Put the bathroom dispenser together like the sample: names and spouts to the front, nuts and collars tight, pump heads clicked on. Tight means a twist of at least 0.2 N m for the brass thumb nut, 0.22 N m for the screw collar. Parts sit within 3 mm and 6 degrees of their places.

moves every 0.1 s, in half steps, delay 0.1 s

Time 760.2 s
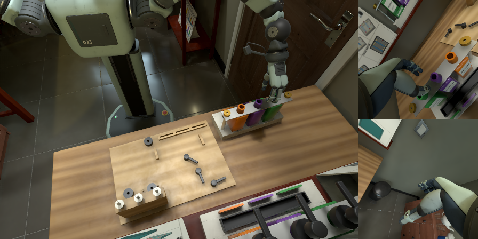C558 R345570323500600500477500403081t513490603i518589604m503590605r489590602e329537406 L580634362500600500471500596037t513485604i520436605m505436605r492466556e524548407

L588498532499440497500
L575510527500448500500
L558524522500460500500
L532530512501476498500
L510528506
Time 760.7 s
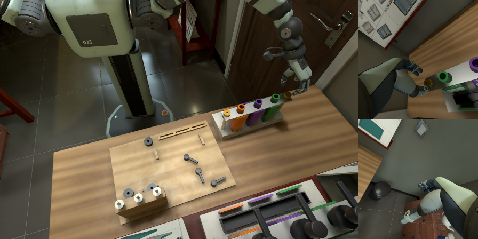C558 R345570323500600500477500403081t513490603i518589604m503590605r489590602e329537406 L600638369500600500431500573037t513485604i520436605m505436605r492466556e529553407

L499518502
hold
L497502501
hold
hold
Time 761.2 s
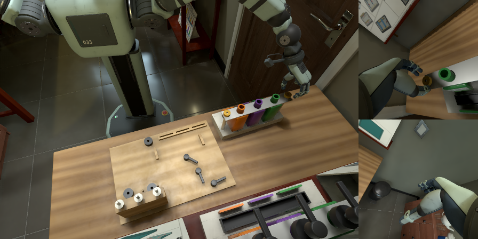C558 R345570323500600500477500403081t513490603i518589604m503590605r489590602e329537406 L601641369500600500430500571037t513485604i520436605m505436605r492466556e530555406

hold
L497506503t500498500i500502500m500503500
L496512505497502501500t500494500i500503500m500502500r500500499
L499516504t500499500i500502500m500501500r499500500
L501512503t500497500i500502500m500501500r499500500
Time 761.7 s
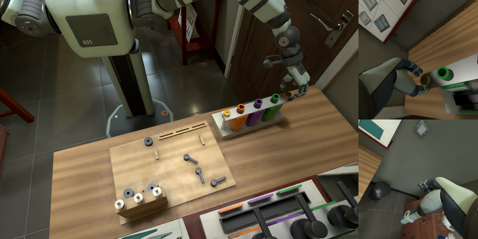C558 R345570323500600500477500403081t513490603i518589604m503590605r489590602e329537406 L600644369500600499431501572031t513482604i520438605m505438605r492466555e531556406

L499510504t500501500i499500500r500500501
L497506503i499500500r501500500
Li500499500
Lt500499500i501502500m500501500
Lt500495500i501505500m500504500
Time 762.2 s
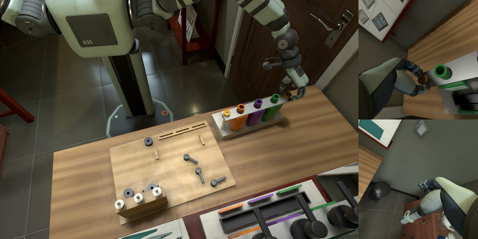C558 R345570322500600500477500403081t513490603i518589604m503590605r489590602e329537406 L600646369500600499431500572032t513483604i520438605m505438605r492466556e531557406

L499498502500502500500i500505500m500504500
Lt500495500i500505500m500504500
L497498501500504500500t500496500i500505500m500504500
L497498501500504500500t500501500i500504500m500504500
L497498501500508500500t500500499i500501500m500502500
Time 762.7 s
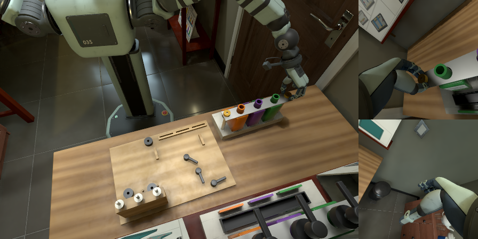C558 R345570323500600500477500403081t513490603i518589604m503590605r489590602e329537406 L601646369500600499432500574021t513478605i520445606m505445605r492466555e532557407

L497498501500522500500t501490497i499505498m500503498r500500499
L497498503500538500500t502480494i498509497m500506497r500500498
L497498503500546500500t502478493i498511497m500508497r500500497
L497496501498548499500t501483495i499510497m500506498
L497496501498550499500t500482494i499512496m500507497r500500498
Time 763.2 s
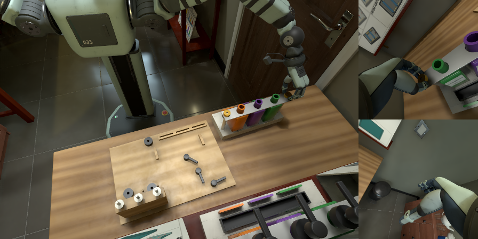C558 R345570323500600500477500403081t513490603i518589604m503590605r489590602e329537406 L601646369500600499459500591017t515475604i520445606m505446604r492466553e537563411

L496496500500546500500t499480493i498513496m500508497r500500498
L496496500500530500500t499478491i497514495m500509496r500500498
Lr500500498
Lr500500498
Lr500500498
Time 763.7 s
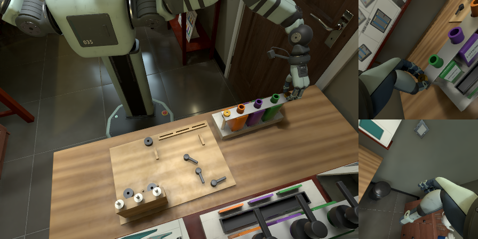C558 R345570323500600500477500403081t513490603i518589604m503590605r489590602e329537406 L601646369500600500479500598016t515475604i520445605m504447604r492466549e541569415

Lt498483495i499511497m500506498
L496496500500492500500t499494498i500504499m500502499r500500501
L496496500500484500500t500501500i500499500m500499500
L497496501500478500500
L497498501500474500500i499499500m500499500
L497498501500452500500t501500500i500499500m500499500
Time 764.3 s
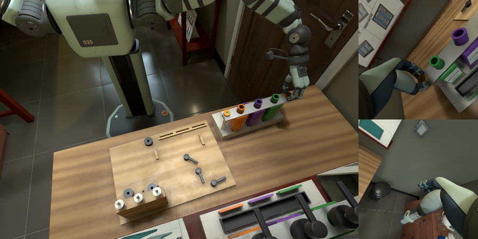C558 R345570323500600500477500403081t513490603i518589604m503590605r489590602e329537406 L601646369499600499468500595021t515478604i520444606m504445605r492466550e538565413

L499498504500436500500t498496499i500503499m501500500r499500505
L497496503501454498500t499486497i499508498m501505499r499500504
Lt500477493i499512497m500510497r500499500
Lt501483495i499509498m500509497r500500498
L501498503500502500500r500500498
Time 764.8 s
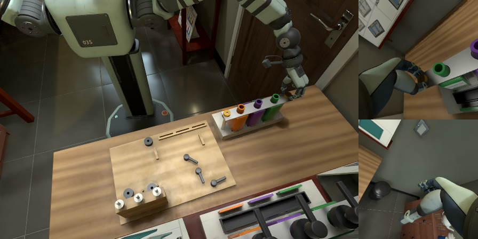C558 R345570322500600500477500403081t513490603i518589604m503590605r489590602e329537406 L600646369500600500439500579017t513476604i520446605m505445605r491466553e533559408

L499498502500504500500r500500498
L499498502500508500500t501482494i498509497r500500498
L499498502500526500500t501484495i499508497r500500498
L499498502500546500500r500499498
L497498501498556499500t500483495r500499498
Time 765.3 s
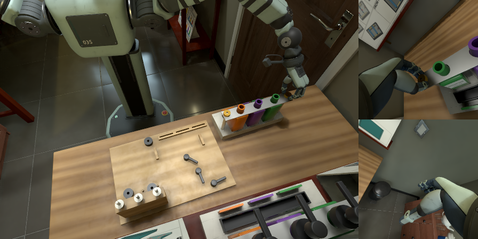C558 R345570322500600500477500403081t513490603i518589604m503590605r489590602e329537406 L600646369500600500450500587017t516476604i520446605m505446605r492466549e536562411

L497498501498554499500t498481493i498510497m500508497
L497498501500536500500t497478492i498511496m500508496r500499499
Lt496477491i498512496m500509496r500499499
L496498500
Lr500499499
